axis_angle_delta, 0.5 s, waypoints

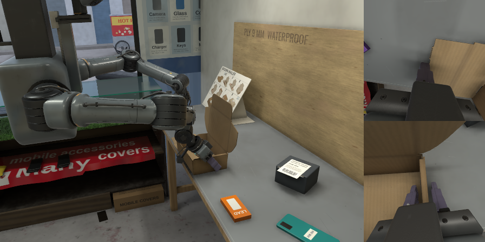R 603 -118 25, 60 -8 -79, 8 -98 16, 32. L 576 263 12, 0 1 -100, 2 -100 -1, 0. Base. Camera 206 -1049 637, 25 89 -37, 96 -28 -3

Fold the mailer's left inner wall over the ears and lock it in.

right position: 0.1 0.0 -1.4; rotation: -0.23 -0.96 -0.18 2.3
left position: -0.1 -0.7 2.3; rotation: -1.00 -0.09 0.00 2.7; gripper: 0.0
base: 0.0 0.0 0.0
